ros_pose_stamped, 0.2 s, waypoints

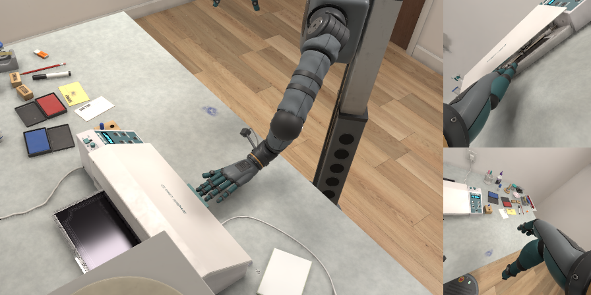R 319 60 443, 0 0 -100, 100 0 0, 96, tips 15 -12 123, 21 106 124, 4 106 125, -13 107 122, -28 104 102. L 290 391 -6, 32 33 -89, -62 -63 -46, 28, tips 56 -104 75, 27 -141 100, 5 -153 102, -18 -145 98, -39 -121 88. Camera 211 1345 1162, 6 -70 -71, -99 -15 6
right_pose: {position: {x: 0.3188, y: 0.0601, z: 0.4427}, orientation: {x: -0.707, y: -0.707, z: 0.002, w: 0.001}}
right_gripper: {position: 0.0960}
right_thumb: {thumb_x: 0.0149, thumb_y: -0.0120, thumb_z: 0.1231}
right_index: {index_x: 0.0211, index_y: 0.1056, index_z: 0.1242}
right_middle: {middle_x: 0.0039, middle_y: 0.1063, middle_z: 0.1253}
right_ring: {ring_x: -0.0126, ring_y: 0.1067, ring_z: 0.1216}
right_little: {little_x: -0.0282, little_y: 0.1043, little_z: 0.1022}
left_pose: {position: {x: 0.2897, y: 0.3909, z: -0.0061}, orientation: {x: -0.898, y: 0.370, z: -0.089, w: 0.221}}
left_gripper: {position: 0.0285}
left_thumb: {thumb_x: 0.0559, thumb_y: -0.1037, thumb_z: 0.0748}
left_index: {index_x: 0.0266, index_y: -0.1408, index_z: 0.1004}
left_middle: {middle_x: 0.0048, middle_y: -0.1535, middle_z: 0.1020}
left_ring: {ring_x: -0.0178, ring_y: -0.1449, ring_z: 0.0975}
left_little: {little_x: -0.0395, little_y: -0.1206, little_z: 0.0882}

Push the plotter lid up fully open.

right_pose: {position: {x: 0.3186, y: 0.0603, z: 0.4426}, orientation: {x: -0.707, y: -0.707, z: 0.001, w: 0.001}}
left_pose: {position: {x: 0.3044, y: 0.4062, z: -0.0052}, orientation: {x: -0.898, y: 0.369, z: -0.090, w: 0.221}}
left_gripper: {position: 0.0289}
left_thumb: {thumb_x: 0.0562, thumb_y: -0.1035, thumb_z: 0.0746}
left_index: {index_x: 0.0267, index_y: -0.1435, index_z: 0.0968}
left_middle: {middle_x: 0.0048, middle_y: -0.1531, middle_z: 0.1023}
left_ring: {ring_x: -0.0178, ring_y: -0.1446, ring_z: 0.0973}
left_little: {little_x: -0.0397, little_y: -0.1230, little_z: 0.0850}
